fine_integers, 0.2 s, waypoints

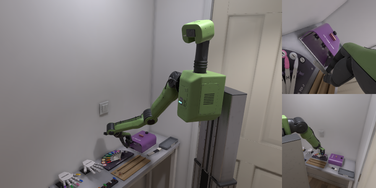R 294 -483 107, -31 16 -94, -75 -65 13, 0, tips 15 36 124, 16 58 125, 7 44 72, -10 41 64. Base. Camera 631 899 902, -29 -92 -26, -96 29 3
29353,-48335,10699,-27851,13021,5568,0,1464,3598,12418,1582,5786,12531,657,4354,7166,-993,4072,6351,0,0,0

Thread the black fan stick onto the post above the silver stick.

29520,-48132,10739,-27882,13031,5607,0,1508,3857,12351,1599,5501,12448,654,4348,7149,-994,4073,6342,5,0,2049
